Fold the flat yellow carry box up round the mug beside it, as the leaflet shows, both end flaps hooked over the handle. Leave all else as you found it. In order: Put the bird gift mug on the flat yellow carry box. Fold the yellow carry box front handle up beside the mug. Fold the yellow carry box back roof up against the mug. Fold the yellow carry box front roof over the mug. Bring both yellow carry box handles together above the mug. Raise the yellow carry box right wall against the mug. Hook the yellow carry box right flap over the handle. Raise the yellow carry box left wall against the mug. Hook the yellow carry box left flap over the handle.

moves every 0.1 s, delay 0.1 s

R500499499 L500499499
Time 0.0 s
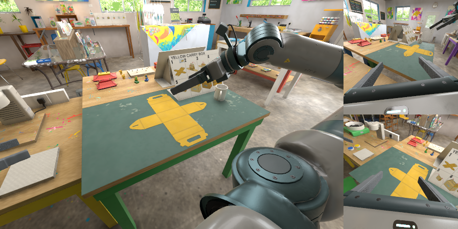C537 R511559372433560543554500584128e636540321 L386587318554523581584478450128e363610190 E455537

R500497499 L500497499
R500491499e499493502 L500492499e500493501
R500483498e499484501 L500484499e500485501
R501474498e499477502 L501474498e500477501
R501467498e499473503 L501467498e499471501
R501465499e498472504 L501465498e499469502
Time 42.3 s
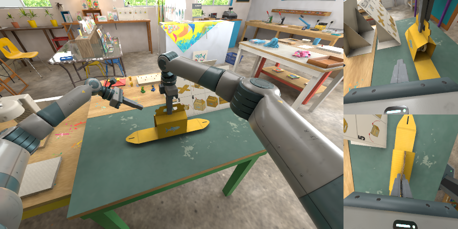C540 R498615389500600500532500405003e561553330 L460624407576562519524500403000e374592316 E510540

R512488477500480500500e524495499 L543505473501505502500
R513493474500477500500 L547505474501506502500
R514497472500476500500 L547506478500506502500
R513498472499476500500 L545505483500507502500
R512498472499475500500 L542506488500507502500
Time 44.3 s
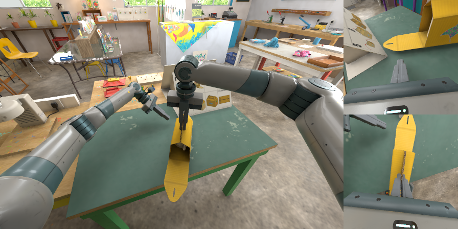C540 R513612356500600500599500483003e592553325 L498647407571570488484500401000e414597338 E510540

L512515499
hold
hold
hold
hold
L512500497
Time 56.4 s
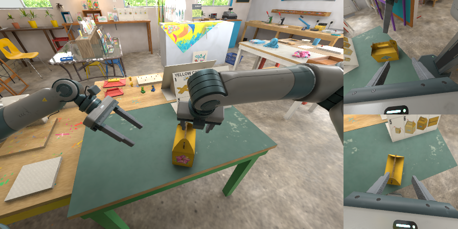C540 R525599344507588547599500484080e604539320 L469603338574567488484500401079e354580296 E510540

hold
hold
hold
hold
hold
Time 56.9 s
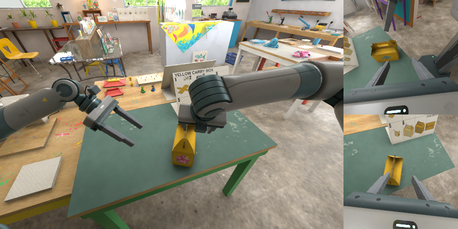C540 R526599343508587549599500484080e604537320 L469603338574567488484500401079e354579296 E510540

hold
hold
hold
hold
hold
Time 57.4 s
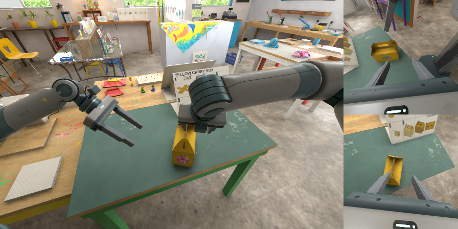C540 R526599343508587549599500484080e604537320 L469603338573567488484500401079e354579296 E510540

done
